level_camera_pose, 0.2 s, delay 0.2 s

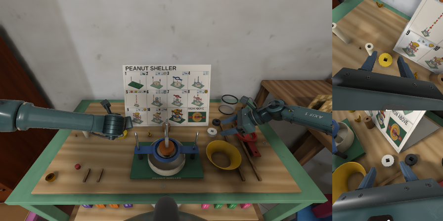R 262 475 447, -66 71 26, 36 0 93, 67. L -207 457 441, -23 71 67, 95 1 32, 57. Base. Head 0 40. Camera 548, 0 64 77, 100 0 0
R565619362434571526536500593067 L448614360477571567595501532057 B500500500 E500500

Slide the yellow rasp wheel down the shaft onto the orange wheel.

L448624360
